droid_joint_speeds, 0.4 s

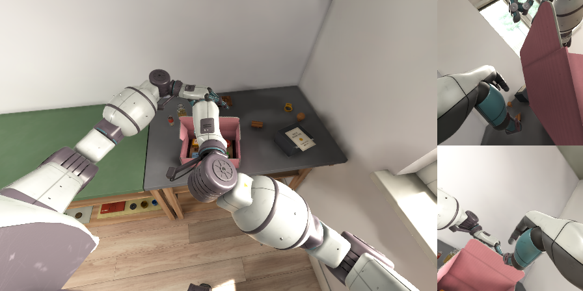R joints 38 16 -68 131 -40 -77 53, 522 158 304, 76 16 -63, 60 22 77, 14, tips 21 34 153, 23 82 155, 8 54 93. L joints 44 38 -30 77 121 -72 -88, 701 179 166, 15 -63 -76, 4 78 -63, 58, tips 21 -4 153, 21 -112 154, 9 -54 92. Torso joints 558. Base. Camera 115 18 711, 59 15 -79, 25 -97 0

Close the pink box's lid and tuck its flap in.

[-0.04, -0.07, 0.06, -0.11, -0.04, 0.00, 0.14, 0.88, 0.000, 0.000, 0.000, 0.000, 0.000, 0.000, 0.000, 0.000, 0.000, -0.05, -0.08, -0.01, -0.15, 0.05, -0.11, -0.09, 0.51, 0.000, 0.000, 0.000, 0.000, 0.000, 0.000, 0.000, 0.000, 0.000, 0.000, 0.000, 0.000, 0.000]
